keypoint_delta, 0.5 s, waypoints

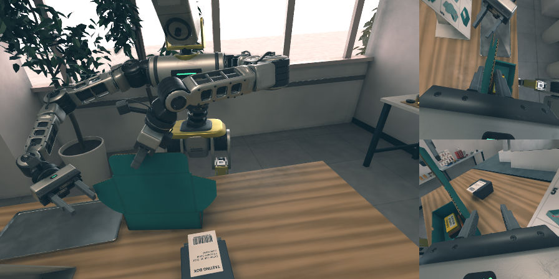R -373 407 424, 82 35 -45, -49 3 -87, 50. L -205 302 462, -57 82 4, 2 -3 100, 25. Base. Camera 584, -3 48 88, 100 6 0

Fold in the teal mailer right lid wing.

R517500488502500519513500513 L502510502497500474498498524 B500500500
